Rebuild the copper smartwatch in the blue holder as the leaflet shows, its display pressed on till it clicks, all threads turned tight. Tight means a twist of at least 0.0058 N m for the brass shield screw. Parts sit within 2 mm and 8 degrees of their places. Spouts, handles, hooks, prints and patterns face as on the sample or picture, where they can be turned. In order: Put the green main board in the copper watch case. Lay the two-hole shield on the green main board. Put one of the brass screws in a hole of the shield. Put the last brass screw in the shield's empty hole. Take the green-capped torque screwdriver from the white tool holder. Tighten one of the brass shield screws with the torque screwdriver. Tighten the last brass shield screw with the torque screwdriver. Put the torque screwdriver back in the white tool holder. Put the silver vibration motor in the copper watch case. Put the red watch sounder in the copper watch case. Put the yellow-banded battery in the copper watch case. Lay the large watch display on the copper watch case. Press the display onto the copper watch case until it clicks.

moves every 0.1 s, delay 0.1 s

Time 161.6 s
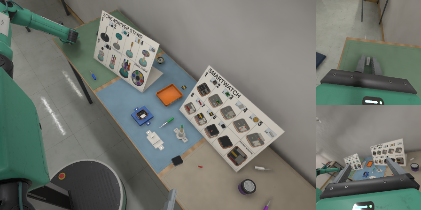C559 R520636266527521594587538467110e467708204 L347753536457564564583500556020e325648460

hold
hold
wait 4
L500499500
L500497500
hold
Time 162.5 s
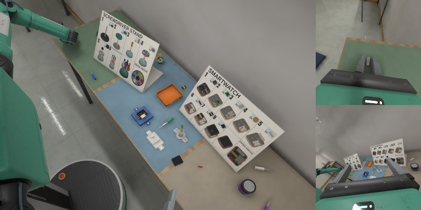C559 R520636266527521594587538467110e467708204 L347753536457564564583500555020e325649460

L499497499
hold
L499498499500500500497
hold
hold
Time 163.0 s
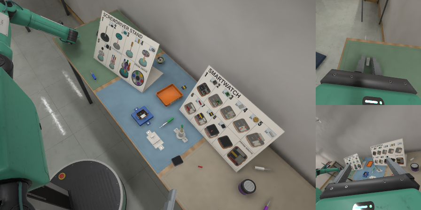C559 R520636266527521594587538467110e467708204 L347753536457564564583500555017e325648460

L500499499500500500497
hold
L500499499500500500497
hold
L499498499500500500497
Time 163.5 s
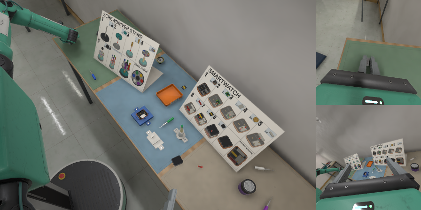C559 R520636266527521594587538467110e467708204 L347753536457564564583500556011e325648460

hold
hold
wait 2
L500490499
L500479499500501500500
L499464499500505500500
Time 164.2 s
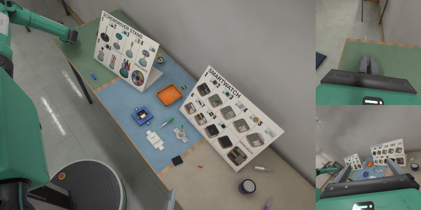C559 R520636266527521594587538467110e467708204 L347752536457564564583501555008e324648460

L500453498500509500500e464481485
L506445493501513500500e457482479
L515447485501517499500
L527458472500519499500
L537473461500521500500
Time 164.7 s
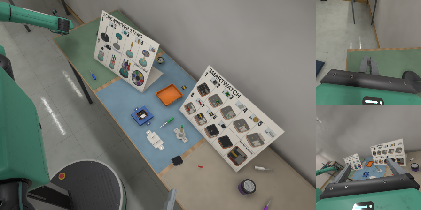C559 R519636266527521594587537467110e467708204 L350728534470564571592500539008e305639451

L543486455500522500500
L544495454500523500500e491498493
L544499453500525500500
L541500455500524500500
L529500468500517500500e496502498
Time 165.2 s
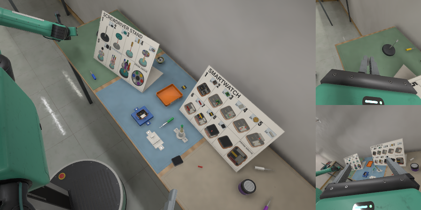C559 R520636266527521594587538467110e467708204 L372721511501564577600500499008e297635445

L517501482500510500500e495512497
L507499491500506500500e488520492
Re500500501 L505500492499505500500e484530487
L507499491500505499500e484536485
L508500491500505499500e489535487
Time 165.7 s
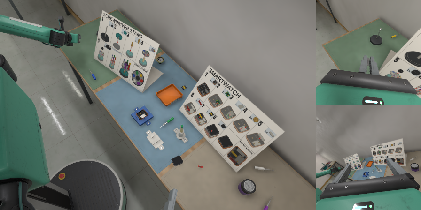C559 R520636266527521594587538467110e467708204 L381721501515564575598501479008e292643441

L508499491500505500500e491530488
L508499491500505500500e493523490
L508499491500506500500e495520491
L507499491500505499500e497515493
L508499489500506499500e498512494
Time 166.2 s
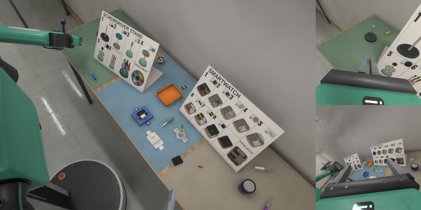C559 R520636266527521594587538467110e467708204 L386721496523564573595500470008e287657435

L519499478500513500500e498512494
L534499463500523500500e499507497
L543499453500528500500e503497505
L544500451500530500500e508488512
L544500451499531500500e514484517
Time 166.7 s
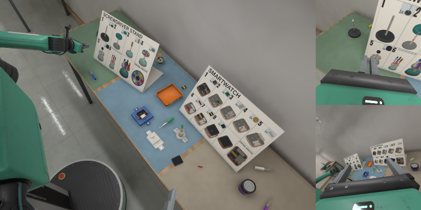C559 R520636266527521594587538467110e467708204 L399721482544564564582500443008e287661434

L543500451499531500500e517483520
L544499450500531500500
L544499450500531499500
L543500451499530500500
L543500451499530500500
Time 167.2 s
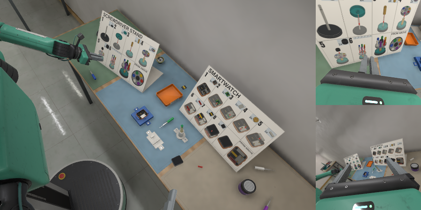C559 R520636266527521594587538467110e467708204 L423721457571564531540501408008e297653445

L543500451500530500500
L543499451500529500500
L542499450499528500500
Re500500500 L542499451499527499500e560497521
L542499451500526499500e563499518
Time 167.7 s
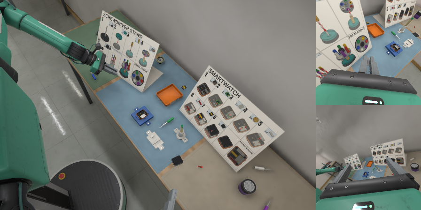C559 R520636266527521594587538467110e467708204 L446721431576564490487500401008e324645460

L541500451500525500500e566499514
L542498452500524500500e570498509
L541500451500523500500e573497504
L540505451500522500500
L539512454500520500500
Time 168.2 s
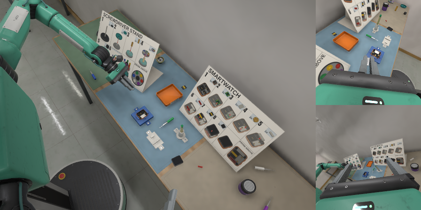C559 R520636266527521594587538467110e467708204 L469721406564564458445500416008e359644466

L530524463500517500500
L519535474500514499500
L508538487500510499500
L501535496500507499500
L498526500500504500500
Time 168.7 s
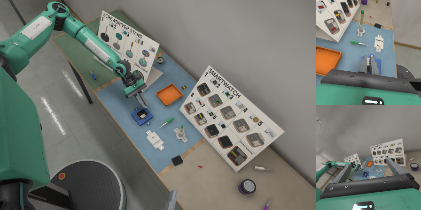C559 R520636265527521594587538467110e467708204 L483735389549564441423500436008e383659462

L498519501
L499509500
hold
L499499500
hold
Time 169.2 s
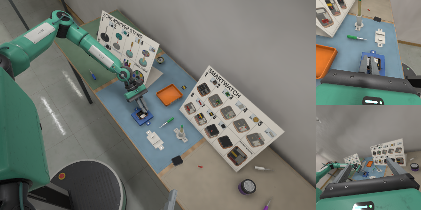C559 R520636265527521594587538467110e467708204 L483744388547564439421500439008e384666460

hold
hold
hold
L499499501
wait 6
L498501499
L498504497
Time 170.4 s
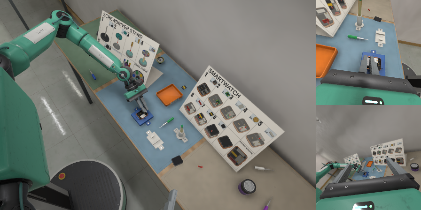C559 R520636265527521594587538467110e467708204 L483744389547564439421500439008e384666460

L498505497
L499505499
L499503500
hold
hold
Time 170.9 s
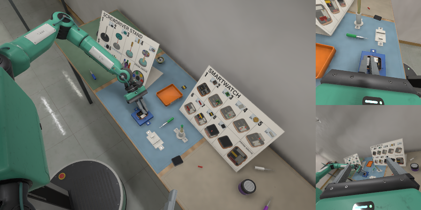C559 R520636265527521594587538467110e467708204 L483747388547564439421500439008e384668460

hold
hold
hold
L499499500500500500505
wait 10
L499490500
L500481497500499500500
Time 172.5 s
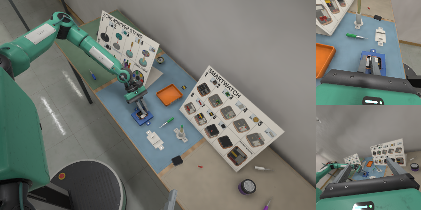C559 R520636265527521594587538467110e467708204 L483747388547564439421500439013e384668460

L504475486501497500500e518472501
L509476473501495501532e534461497
L510483472501495501500
L507493478501496501500
L504497481e532475488
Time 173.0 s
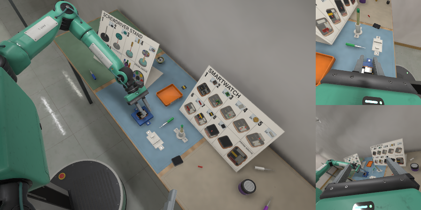C559 R520636265527521594587538467110e467708204 L486737380550565443425500434039e395653459

L503497481500498501500e512506494
L504498482500497501500e496529500
L505499485501496500500e495533499
L507498481501496500500e502528495
L513499465501493501500e512540486
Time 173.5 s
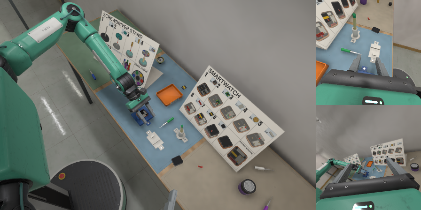C559 R520636265527521594587538467110e467708204 L489736371552567446428500430045e401655456

L522499450502489502500e525550474
L530499445502487502500e536549463
L536498447502486502500e544538456
L541499452502485502500e547528451
L546499456502485503500e548518447
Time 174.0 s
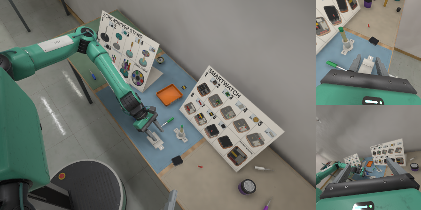C559 R520636265527521594587538467110e467708204 L502736347558570459442500418045e415677442

L550500461502486503500e548507445
L554499466502487503500e546498443
L556500472501488502500e541495443
L556501474501488502500
L551506477501490502500
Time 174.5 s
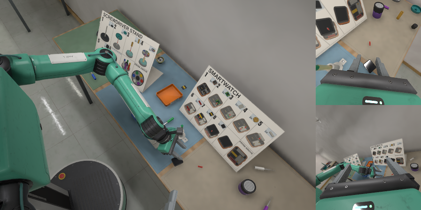C559 R520636265527521594587538467110e467708204 L530736327562574476464500407045e439681413

L545510479501492502500
L530519487501495501500
L515523494501497500500
L505522500
L501514501
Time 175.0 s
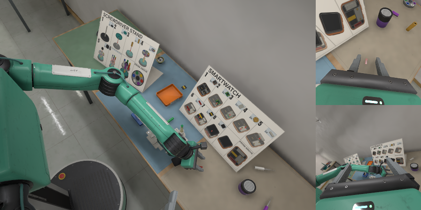C559 R520636265527521594587538467110e467708204 L550744318562577485477500403045e448683388

L499507501
hold
hold
hold
hold
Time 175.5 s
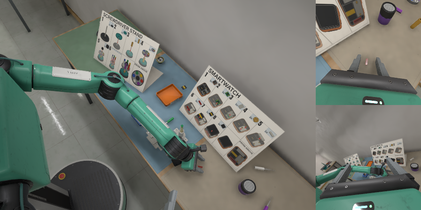C559 R520636265527521594587538467110e467708204 L550748318562577486477500403045e447685385

hold
hold
L498498502
hold
L499499501
L499499500
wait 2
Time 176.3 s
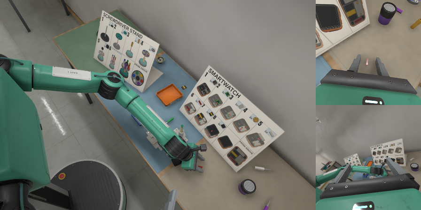C559 R520636265527521594587538467110e467708204 L550748318562577486477500403045e447684386

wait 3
L499503501499500500497
L499508501
L499510501500500500497
L499509501
L499508501500499499497
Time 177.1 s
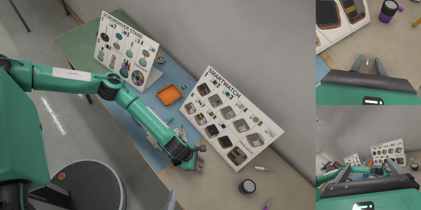C559 R520636265527521594587538467110e467708204 L550751318562577485477500403039e447686385

L499507501
L498504501500500500497
L498503501
L498503500500500501497
hold
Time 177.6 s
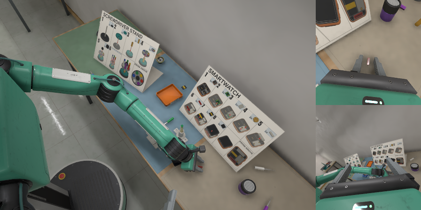C559 R520636265527521594587538467110e467708204 L551754319563576486477500403034e446687384

L498503499499500501497
hold
L498503499500500500497
hold
L498503498499500501497
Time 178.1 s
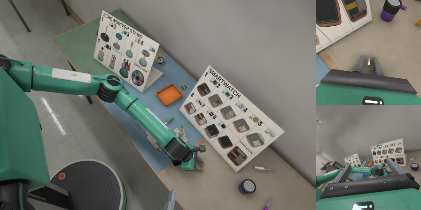C559 R520636265527521594587538467110e467708204 L551754319563576486478501403026e446687384

hold
L498503500500500501497
hold
L498503499500500500497
hold
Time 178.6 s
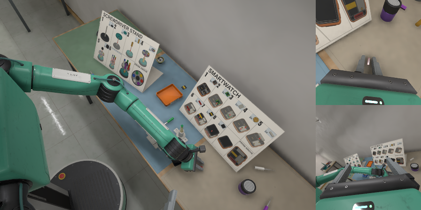C559 R520636265527521594587538467110e467708204 L551754319563576486478500402021e446687384

hold
hold
L498500499499501501500
L498497498
L498497499500501501500
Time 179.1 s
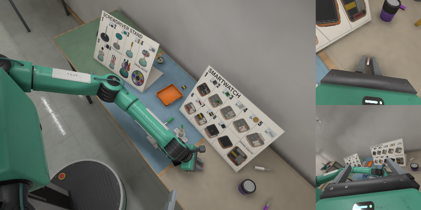C559 R520636265527521594587538467110e467708204 L551754319563576485477500403018e446687384

hold
L498498501
hold
L499498501500500500497
hold
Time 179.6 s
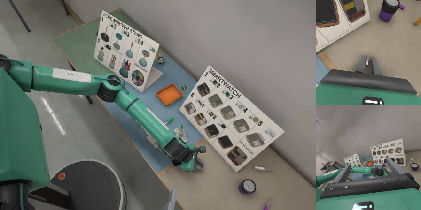C559 R520636265527521594587538467110e467708204 L550753318562577485477500403018e447687384

L498499500500500500497
L498499500
L498499500500500499497
hold
L498499501500500500497
